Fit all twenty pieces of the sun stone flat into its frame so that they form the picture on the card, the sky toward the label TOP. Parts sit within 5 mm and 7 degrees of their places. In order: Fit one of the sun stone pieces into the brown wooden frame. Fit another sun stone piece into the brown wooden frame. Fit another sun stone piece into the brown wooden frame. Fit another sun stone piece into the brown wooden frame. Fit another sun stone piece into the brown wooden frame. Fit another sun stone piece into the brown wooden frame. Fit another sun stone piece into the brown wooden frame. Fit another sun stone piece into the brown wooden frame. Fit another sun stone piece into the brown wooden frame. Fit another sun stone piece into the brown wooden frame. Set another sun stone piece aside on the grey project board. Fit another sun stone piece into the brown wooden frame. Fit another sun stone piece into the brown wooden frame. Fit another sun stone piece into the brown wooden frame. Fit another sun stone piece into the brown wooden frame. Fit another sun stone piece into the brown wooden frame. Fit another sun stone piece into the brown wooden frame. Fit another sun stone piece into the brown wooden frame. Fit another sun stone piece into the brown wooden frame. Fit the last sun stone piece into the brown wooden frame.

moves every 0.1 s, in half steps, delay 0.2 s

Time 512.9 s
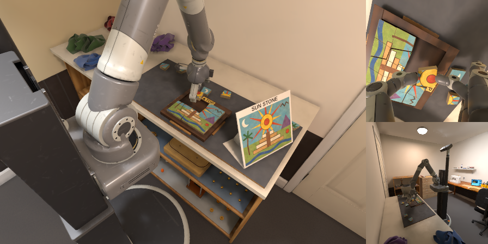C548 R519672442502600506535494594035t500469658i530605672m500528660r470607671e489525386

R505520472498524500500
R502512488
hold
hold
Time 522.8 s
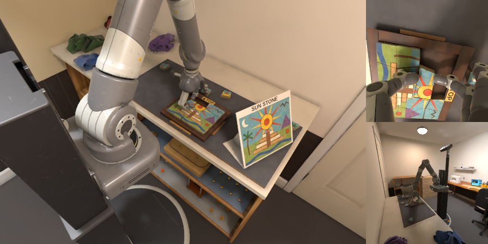C548 R512681439502600504554495584030t500471658i530604671m500524660r470604671e485527392

Rt500497500m500502500
Rm500503500
Rt500497500
hold
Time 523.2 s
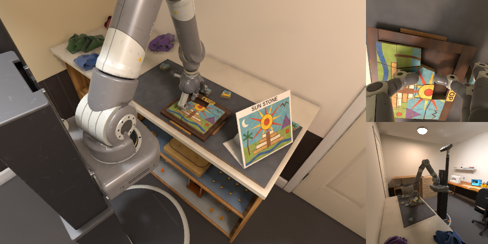C548 R512681438503600505554494584031t500470658i530603672m500525660r470602672e484527391

hold
Rt500501500i500507496m500502499r500507496
R500498500i500514492r500514491
R500492500i500515490m500501500r500518488
R506480500498498502500t500499500i500514490m500502500r500515490
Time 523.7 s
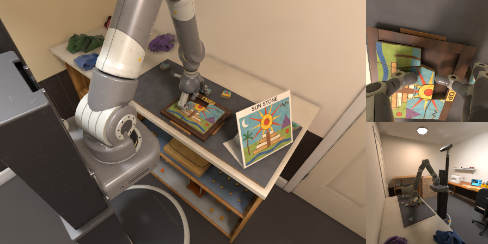C548 R512681438503600505554494584036t500468657i530606671m500528660r470605671e484526391

R530456503498488502500i500506495r500509493
R560436508500476500500i500504497r500505496
R588434508500464500500i500505496r500503497
R606442511500458500500i500505496
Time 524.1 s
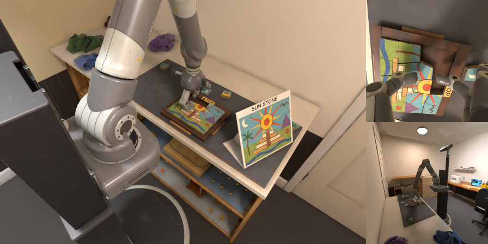C548 R515676439503600504550495586038t500468657i530618663m500529660r470621660e485525388

R612448513500458502500
R614450513500458502500i500503497
R616448511500458500500
R616450509500462498500
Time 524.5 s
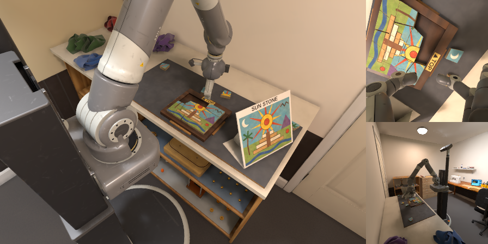C548 R540660441500600505518495598039t500468657i530623658m500530660r470624657e496525379

R616454509500466498500
R618458507500468500500
R622464503500470500500
R624472500500472500500
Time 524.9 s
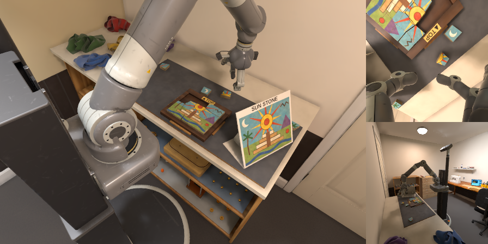C548 R566649443499600505489495599039t500468657i530625657m500530660r470624657e509533378

R620482493500476498500
R618492489500478498500
R613504481502480498500
R605516473502480498500
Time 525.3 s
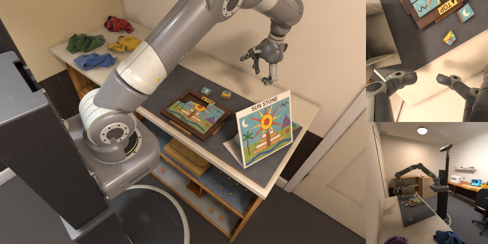C548 R590644442498600504471495595039t500468657i530625657m500530660r470624657e519543379

R595530461500480498500
R588548444500478498500
R574566428500476498500
R556578416500476498500
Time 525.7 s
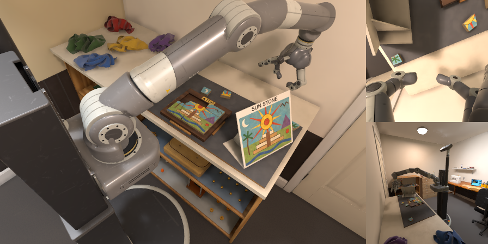C548 R613647435497600505455495589039t500468657i530625657m500530660r470624657e532563380

R536580417500480498500
R522576427500482498500
R512564444500486498500
R505546464500492498500
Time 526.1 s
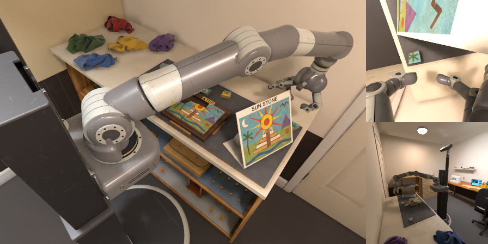C548 R626663417496600504440495580039t500468657i530625657m500530660r470624657e541575373

R503526482
R500510492500500500500
hold
hold
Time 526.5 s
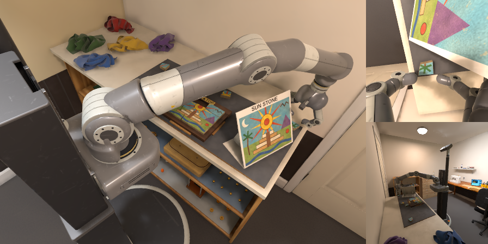C548 R627674409497600504434495575039t500468657i530625657m500530660r470624657e543577367

R500498502
R500518502
R498554502
R498564502t500501500m500498500
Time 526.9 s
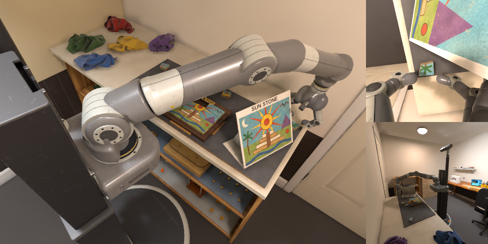C548 R627674408497600504435495575039t500468657i530625657m500530660r470624657e543577367

R500538500t500503499i500495504m500495498r500496504
R500510500t500505500i500501500m500495500r500501500
Ri500501499m500496501
Rt500504501m500502501
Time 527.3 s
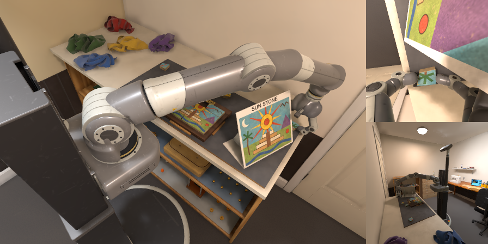C548 R627684409497600504435495576034t500470657i530622659m500527659r470623658e544583368

Rt500499500m500499499
Rt500500499i500495504m500495497r500498502
Rt500501499i500493506m500494498r500493506
R500496500t500503498i500492506m500494498r500490508
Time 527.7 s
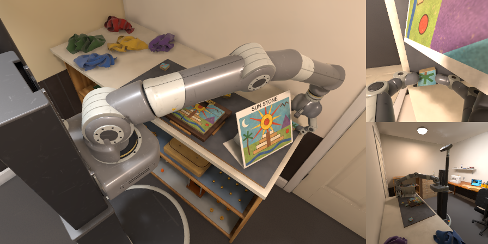C548 R627685409497600504435495575032t500471658i530624657m500527660r470623658e544583368

R500490498t500504499i500492506r500490508
R500480498i500492506r500492506
R500468500i500492505r500494504
R500448516500498500500i500492505
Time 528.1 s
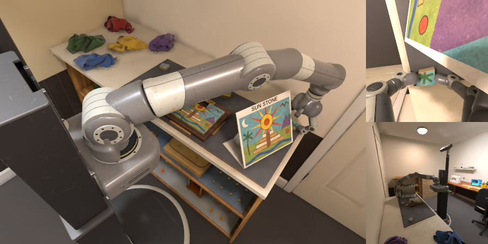C548 R627683409497600504435495575032t500470658i530615664m500526659r470613666e544582368

R499422542500494500500i500492505r500497502
R492410568500492500500t500504498i500492505r500496503
R480416583498490502500i500492504r500495503
R458432581498490502500i500491504r500498501
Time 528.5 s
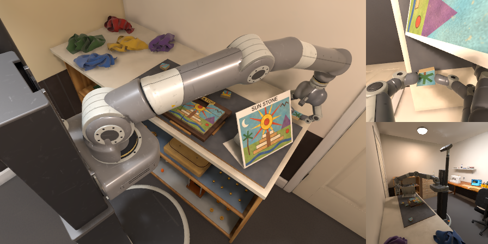C548 R627669415497600504432495574032t500470658i530605670m500526659r470608670e542578370

R434456570500490500500i500493504r500501499
R418470556500492500500r500499500
R411488539500494500500
R409502529500494500500r500496502
